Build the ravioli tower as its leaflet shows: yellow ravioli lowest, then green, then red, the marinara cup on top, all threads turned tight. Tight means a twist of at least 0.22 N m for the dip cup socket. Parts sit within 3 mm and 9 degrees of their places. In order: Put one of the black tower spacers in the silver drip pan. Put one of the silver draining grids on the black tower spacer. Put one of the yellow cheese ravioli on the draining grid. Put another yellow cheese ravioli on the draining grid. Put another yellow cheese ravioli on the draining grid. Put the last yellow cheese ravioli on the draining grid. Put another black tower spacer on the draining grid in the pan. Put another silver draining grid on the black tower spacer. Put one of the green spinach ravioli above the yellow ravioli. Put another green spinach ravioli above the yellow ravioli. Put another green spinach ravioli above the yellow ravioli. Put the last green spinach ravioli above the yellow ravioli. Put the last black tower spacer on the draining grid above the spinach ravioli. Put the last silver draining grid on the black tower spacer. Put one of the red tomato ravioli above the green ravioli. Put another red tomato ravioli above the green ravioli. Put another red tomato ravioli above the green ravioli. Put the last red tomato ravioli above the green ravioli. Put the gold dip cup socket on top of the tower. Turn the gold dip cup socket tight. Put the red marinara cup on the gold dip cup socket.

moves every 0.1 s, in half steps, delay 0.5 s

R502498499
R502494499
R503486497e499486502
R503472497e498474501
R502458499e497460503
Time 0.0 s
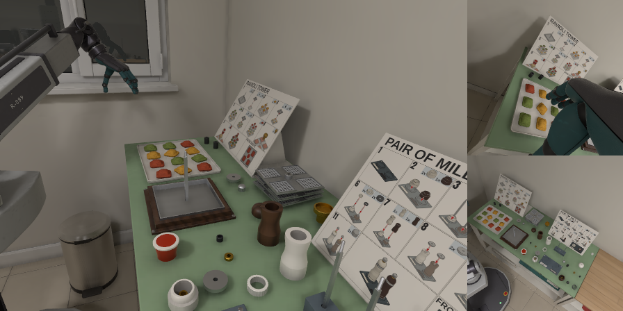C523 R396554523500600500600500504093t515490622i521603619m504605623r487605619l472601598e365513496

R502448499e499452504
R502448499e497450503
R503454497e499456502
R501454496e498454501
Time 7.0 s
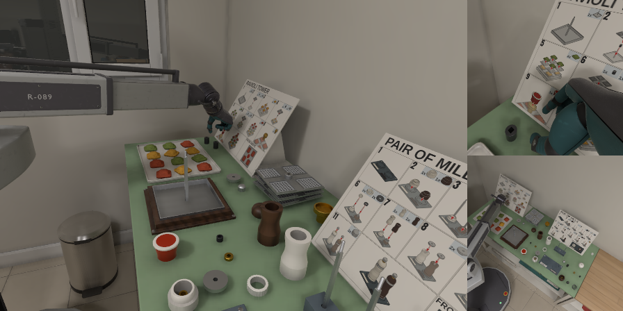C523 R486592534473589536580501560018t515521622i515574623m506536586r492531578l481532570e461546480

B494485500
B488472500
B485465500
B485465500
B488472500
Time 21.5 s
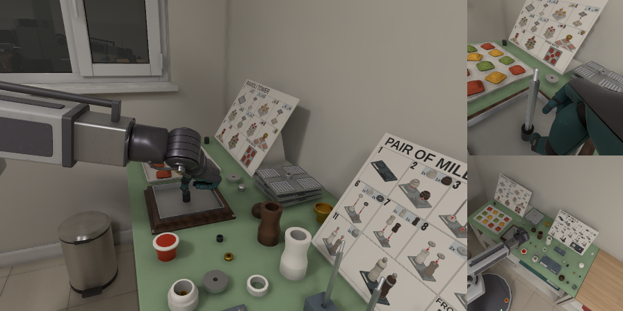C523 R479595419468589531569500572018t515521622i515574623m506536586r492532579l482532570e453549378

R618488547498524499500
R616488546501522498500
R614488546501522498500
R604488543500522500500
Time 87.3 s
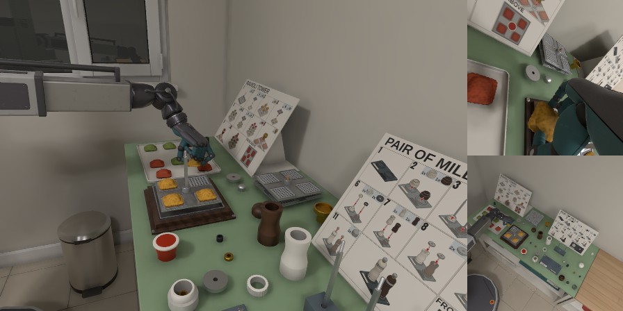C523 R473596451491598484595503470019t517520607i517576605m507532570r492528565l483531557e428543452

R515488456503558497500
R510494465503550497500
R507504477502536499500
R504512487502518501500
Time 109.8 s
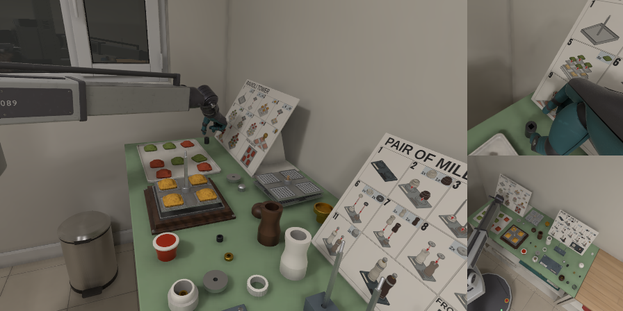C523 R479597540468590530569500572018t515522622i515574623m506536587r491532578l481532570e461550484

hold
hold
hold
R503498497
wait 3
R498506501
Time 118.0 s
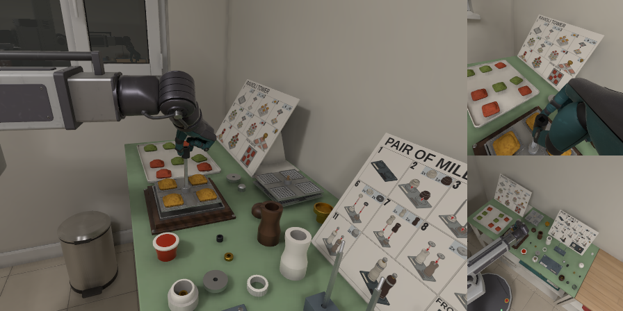C523 R473570421466590528563500577002t516531622i516562622m507533570r492528564l483531557e451527379

hold
hold
R501508498
R501520498
R502534499
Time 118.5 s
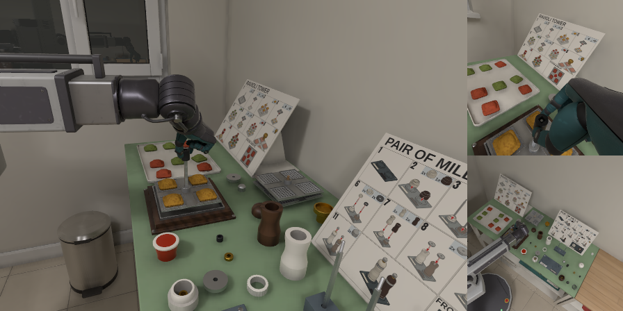C523 R473572421466590528563500577002t516531622i516562622m507533570r492528564l483531557e450529379

R502546499
R501552498
R501552498
R501546498
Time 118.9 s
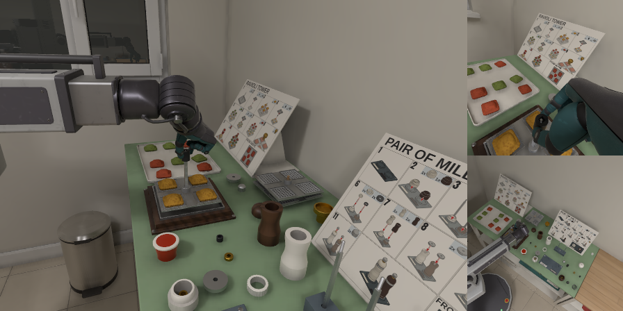C523 R473573421466590528563500577002t516531622i516562622m507533570r492528564l483531557e451529379

R502540499
R501530498
R501520498t501509497i500494498
Rt500503499i500498499
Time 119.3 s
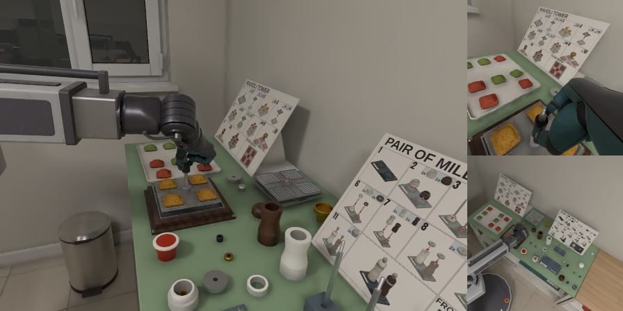C523 R473582421466589529563500577002t516531622i516562622m507533570r492528564l483531557e451537379

R502502499t500499500i500501500r500500501
Rr500500501
Rt500499500i500501500r500500499
Rt500499500i500501500r500500499
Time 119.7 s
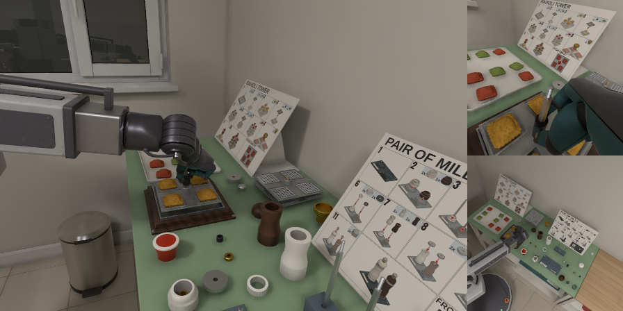C523 R472591421465589528563500577002t516531622i516562622m507533570r492528564l483531557e451544379

Rt500497500i500503501
Rt500494500i500507501m500500504r500500503l500500504
Rt500493500i500509501m500501505r499501506
Ri499507500m500502511l500500509
Rm500501506l500499507
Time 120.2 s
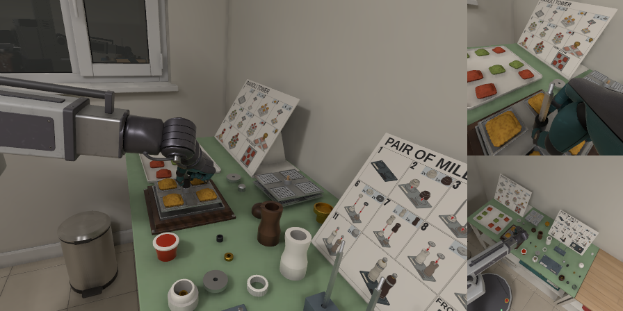C523 R473592421466590528563500577005t516528622i516564623m507533570r492528565l483531557e451545379

Rm500500508r500501503l500501507
Rm499502507r500501503l500501506
Rr500501503l500502505
Rt500501500m500501503r500501503l500501502
Rm500501502r500501502l500501502
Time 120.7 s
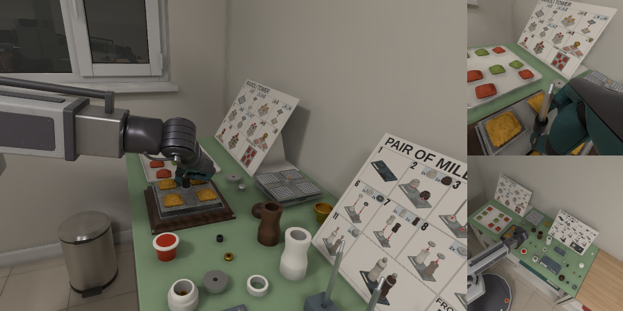C523 R473592421466590528563500577016t515522622i516573623m507533576r492529570l483531561e451545379

hold
hold
hold
hold
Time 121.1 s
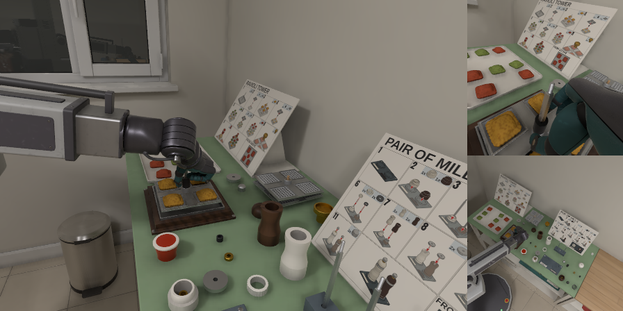C523 R473592421466590528563500577018t515521622i515574623m506535585r491531576l482531568e451545379

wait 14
R501498498t499502500i500498500
R501488498t499499500i500501500
R505476497i500501500
R522466490500504500500
R542464485499508502500t500499500
R571474494499512502500
R598490506499518502500
R615504521499522502500
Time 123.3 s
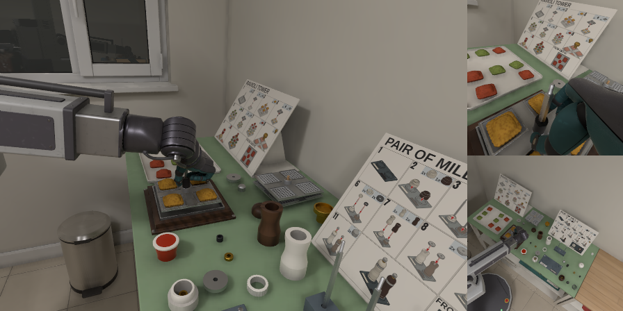C523 R472591421466590528563500577017t515523622i515573623m506536587r491532578l482532570e451544379

R620514533500524500500
R619520541500524500500
R618520545500522500500
R618518547500522500500
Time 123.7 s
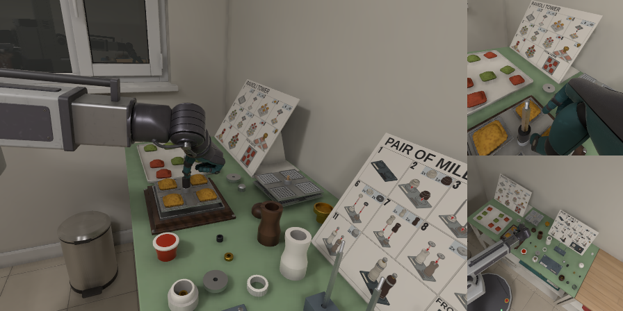C523 R481584419467589530568501574019t515521622i515574623m506536587r491532578l482532570e458539378

R618514547499524498500
R615512548499524498500
R606512545500522500500
R584510535500520500500
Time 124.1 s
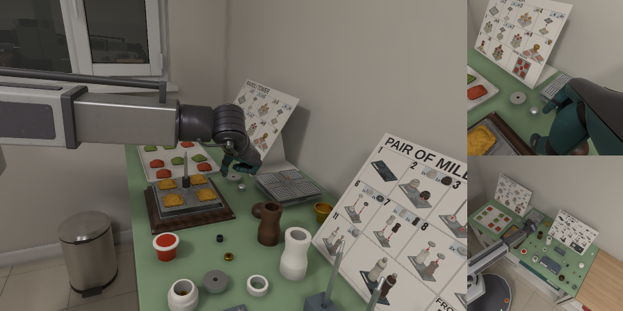C523 R507586426470589534579502562019t515521622i515574623m506536587r491532578l482532570e478541385

R560510524501516498500
R532514511501510498500
R512516503499506498500
R502510499
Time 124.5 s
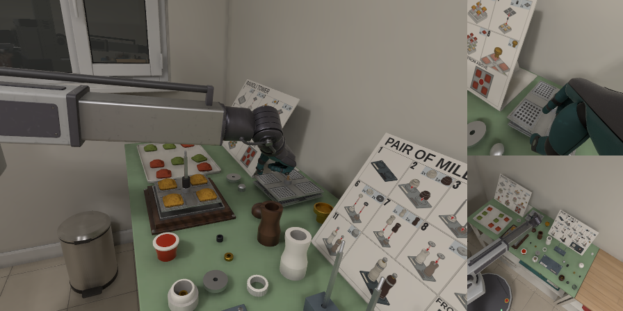C523 R532590436475589538588504548019t515521622i515574623m506536587r491532578l482532570e498543396

R499504498
hold
hold
hold
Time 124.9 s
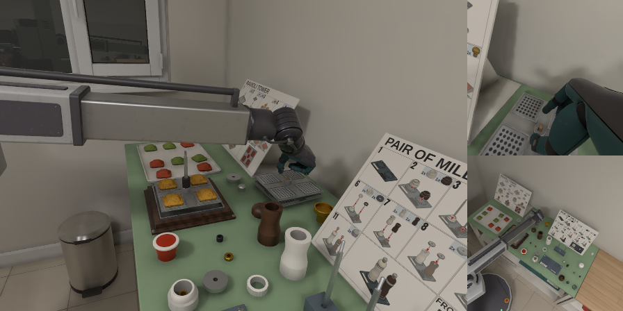C523 R546592442479589541592504538019t515521622i515574623m506536587r491532578l482532570e508546403

hold
hold
hold
hold
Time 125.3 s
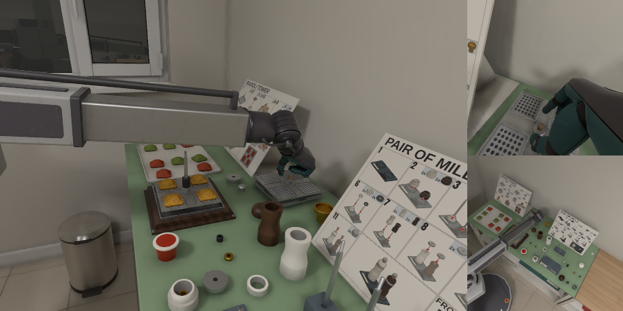C523 R546594442481590540593503537019t515521622i515574623m506536587r491532578l482532570e508547403

R501506498502500501500
R502512499
R502520499
R501524498
R501522498
R501516498
R501508498
hold
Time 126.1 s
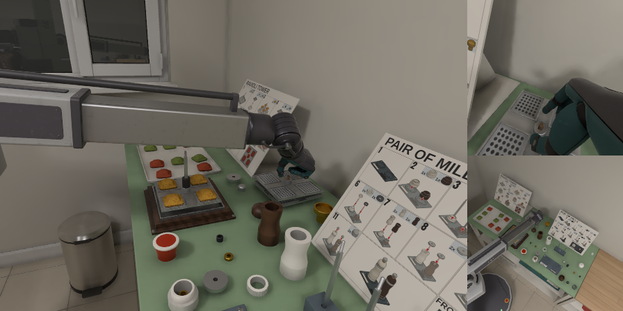C523 R547595442480589541593503537019t515521622i515574623m506536587r491532578l482532570e508548403

Rt500502500i500492500
Rt500506500i500489499
hold
Rt500505500i501494499
